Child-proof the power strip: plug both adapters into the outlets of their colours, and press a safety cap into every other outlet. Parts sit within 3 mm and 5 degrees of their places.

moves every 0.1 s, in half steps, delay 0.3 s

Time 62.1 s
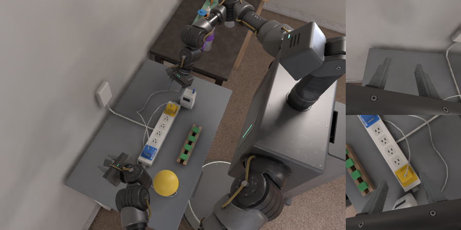C562 R506750414470591470428499569060e564678482 L440740325432558544555500584045e488699226

R496502501 B481500500
hold
hold
hold
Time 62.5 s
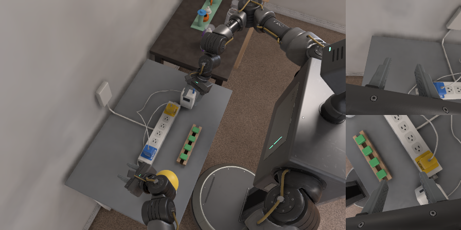C562 R525750406470591470428499569060e583678474 L459740317432558544555500584045e507699218

hold
hold
R504504511494494502508
R502512529488488502522
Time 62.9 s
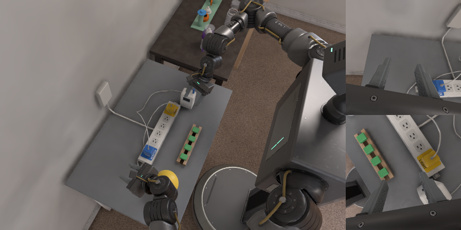C562 R524751406471591470428500569060e583678474 L458741317432559544555500584045e507699218

R504522552482482502500
R506526570477478506538
R508528586474474511500
R508528593476474515511
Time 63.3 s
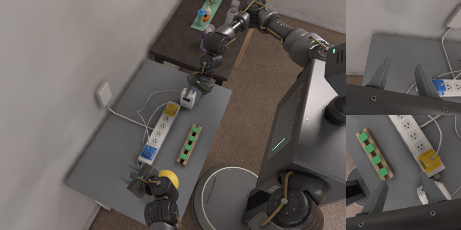C562 R525752408471589466425501567060e587679475 L459740316432558544555500584045e507699218

R510530592483474517500 L500500500
R512532587487476517500
R511526566492480513500
R510518541497484510500
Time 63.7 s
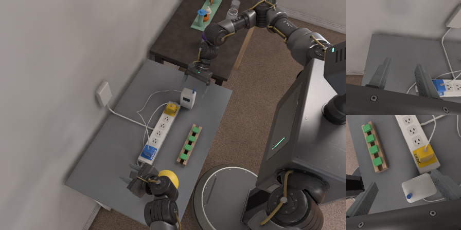C562 R526757424473581447415506553100e601682480 L459740317432558544555500584045e507699218

R507510519
hold
L500500500
hold
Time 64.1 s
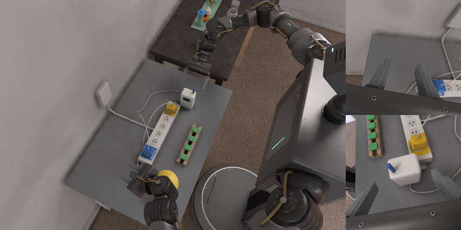C562 R528762438474574439408501540100e604683481 L458740317432558544554500584045e507699218

hold
R496512489
R489526476
R483540466
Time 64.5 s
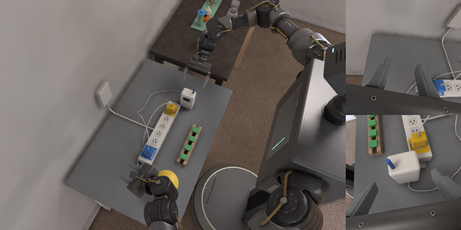C562 R529763438474574439408500539100e604683481 L458741317432558544555500584045e507699218

R480546462
R482548462499500498500
R483544464
R485534471
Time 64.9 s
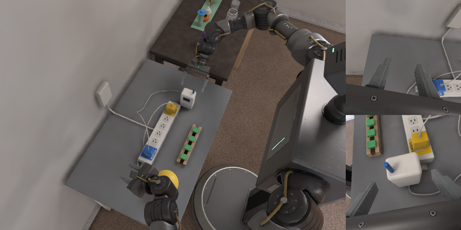C562 R527767435474574439408500539100e602686479 L459740317432558544554500584045e507699218

R491526480
R494514489
hold
hold
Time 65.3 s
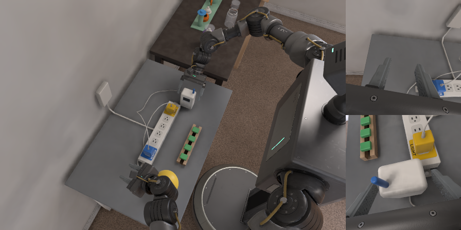C562 R523776428475574438408501539100e596692475 L458741317432558544554500584045e507699218

R501498502500500500463
hold
hold
hold
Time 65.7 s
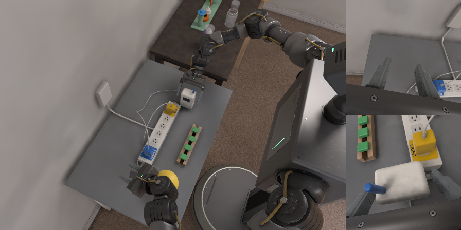C562 R523778426475574438408501539100e595693474 L458740317432558544554500584045e507699218

hold
R500500500
hold
R500500500500500500493
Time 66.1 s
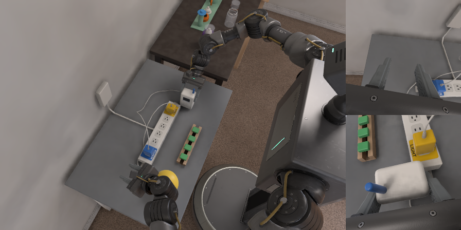C562 R523777426475574438408501539070e595693475 L458740317432558544554500584045e507699218

R500500500500500500504
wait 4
R503498501500506500500
R507494502500512500500
R513494506500522500500
R517496507501530502500
R518498508500536500500 L502498499
R518498508498538501500
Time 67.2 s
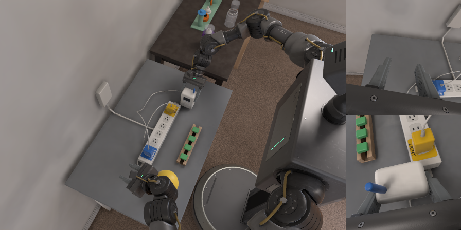C562 R523777427471575440410501544070e597693475 L458741317432559544555500584045e507699218

R515496507498538501500
R515498507500538500500
R513496508500540500500
R514496510501540502500
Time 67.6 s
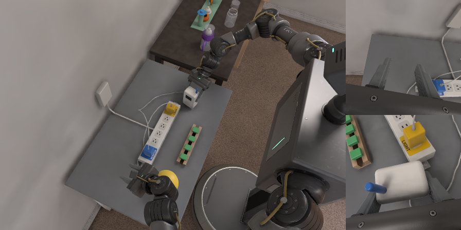C562 R527777428458574448423501564070e608695478 L458740317432558544555500584045e507699218

R513496508501540502500
R515498507500538500500e530502502
R513498508498538501500e523502500
R513500508498538501500
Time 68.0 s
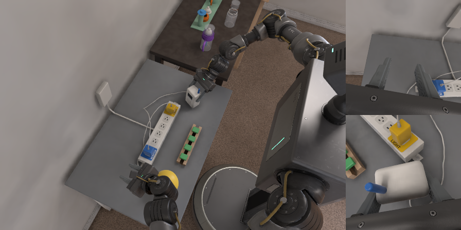C562 R529777430445575462443500582070e618696479 L458740317432558544555500584045e507699218

R513500506500538500500
R513498506500538500500
R511498507500538500500
R506500506500538500500
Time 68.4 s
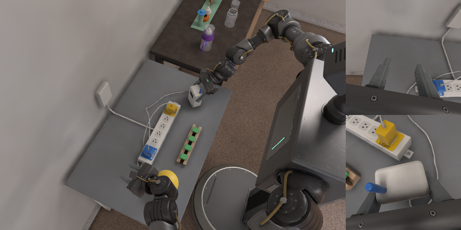C562 R532777432436574479470500595070e624697479 L458740317432558544555500584045e507699218

R503500503500538500500
R501498502500538500500
R500500500500534500500
R499500503501530502500
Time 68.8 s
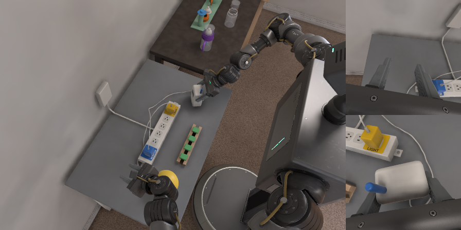C562 R534777433433574495492500600070e626700478 L458740317432558544554500584045e507699218

R500502500500520500500
R502504499500510500500
R502504499500504500500
hold
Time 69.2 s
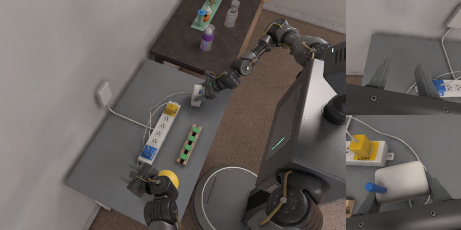C562 R534777434434574510515501599070e625705475 L458740317432558544554500584045e507699218

hold
R500500500500500500522
hold
hold
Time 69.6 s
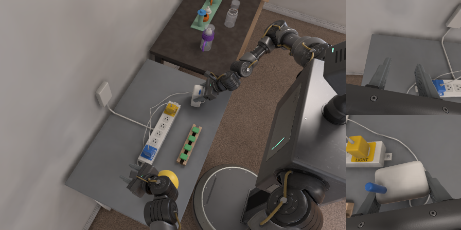C562 R534777434434574512518501598070e624707474 L458740317432558544555500584045e507699218

hold
hold
hold
R502498499
R516480496
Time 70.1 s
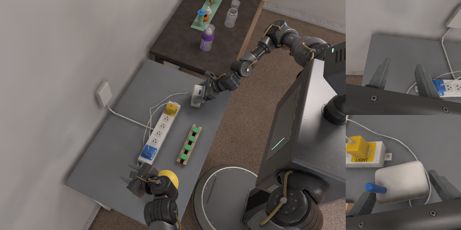C562 R534777434434574512518501598092e624707474 L458740317432558544554500584045e507699218

R534458494
R555436487502498499497
R565430474501498497479
R556448444504500492500
R532476412505504490468
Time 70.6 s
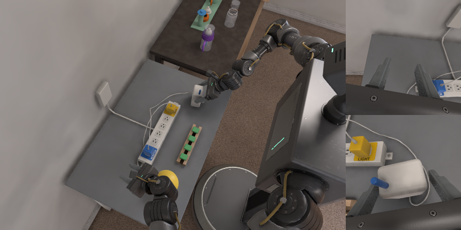C562 R537774433434574512518501598092e626704475 L458741317432558544555500584045e507699218

R495502391506510494500e431608438
R465514391504518499486e420638408
R451526394501522502500
R443526399500522506500
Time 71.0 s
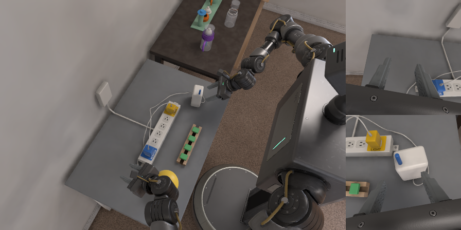C562 R547764421438577514519497598054e622708473 L459740317432558544554500584045e507699218

R447536404498520507500
R453540411498518507500
R468538429498512505500
R484528449497506503500
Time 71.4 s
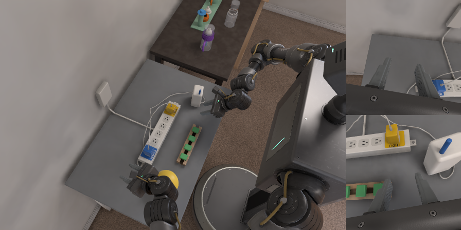C562 R538768400439575523533497594044e603728454 L459740317432558544554500584045e507699218

R496516476
hold
hold
hold
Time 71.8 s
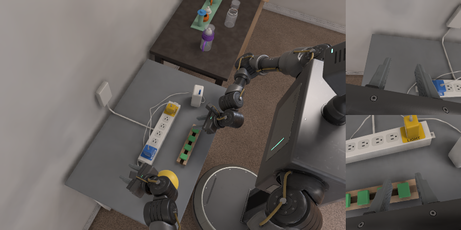C562 R532775388438574527539499592044e592731444 L458741317432558544554500584045e507699218

hold
R500514500
R502532499
R499544498499502498500
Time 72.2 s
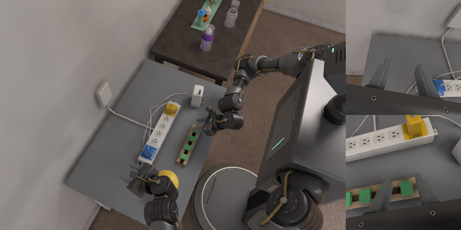C562 R532776387438574527540500592044e591731444 L458740317432558544554500584045e507699218

R499548498
R499540498
R501526502
R503514501
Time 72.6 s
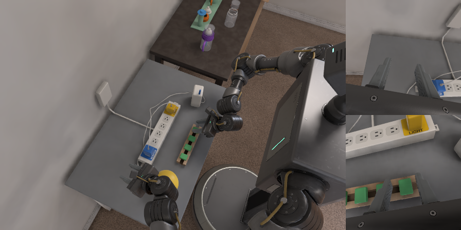C562 R532781387439574527540500592044e587729443 L459740317432558544554500584045e507699218

hold
hold
R500500500500500500460
R500500500500500500460
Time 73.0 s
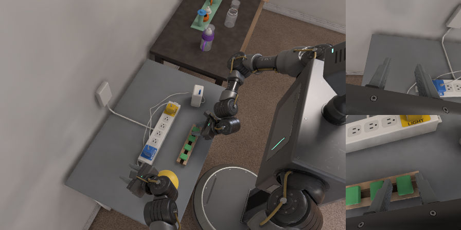C562 R532787387439575527540500592044e582727443 L458740317432558544554500584045e507699218

R500500500500500500460
R500500500500500500465
hold
hold
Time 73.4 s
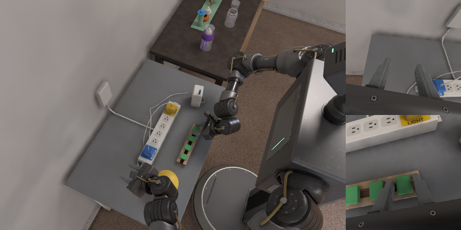C562 R532787387439575527540500592029e581727443 L458740317432558544554500584045e507699218

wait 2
R500478500
R494460502
R472456510
R442466521
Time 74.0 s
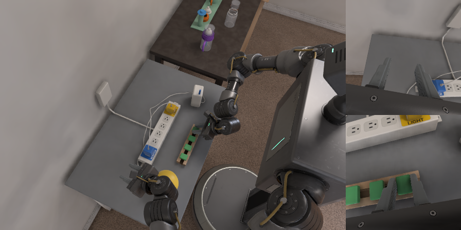C562 R532787387439575527540500592027e582727443 L458740317432558544554500584045e507699218

R417476528
R409488531
R411492530
R421494528
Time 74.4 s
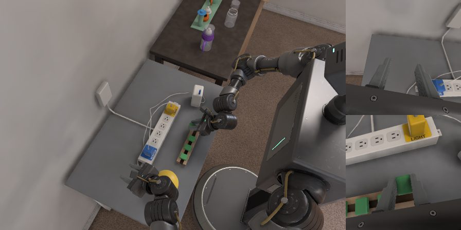C562 R525779390439575527540500591027e588730443 L459740317432558544555500584045e507699218

R440494522
R459496515
R479498507
hold
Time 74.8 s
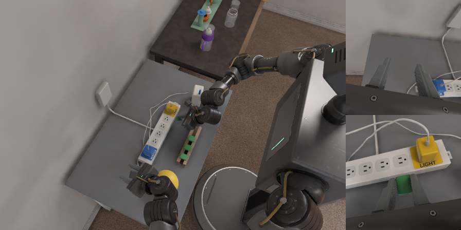C562 R507778396439575527540500592027e583728442 L458740317432558544554500584045e507699218

R500500500
hold
hold
R484502508
R467506514
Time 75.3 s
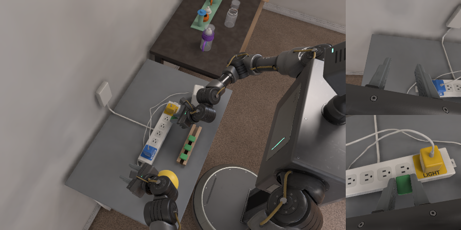C562 R504777397439575527540500592027e581727442 L458740317432558544554500584045e507699218

R452506521
R455508518500498500500
R469508513
R487512507
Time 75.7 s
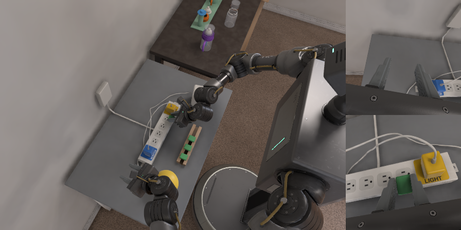C562 R499778399439575527540500591027e578724442 L458740317432558544554500584045e507699218

R499514503
R501516502
R500512500
R501508502
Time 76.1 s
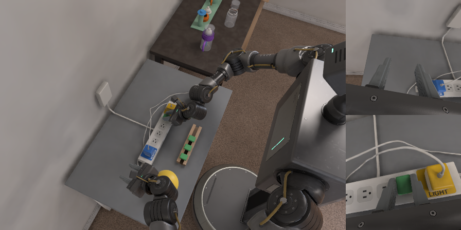C562 R495780401439574527540500592027e575722443 L458740317432558544554500584045e507699218

hold
hold
R500518500
R500528500
R500536500
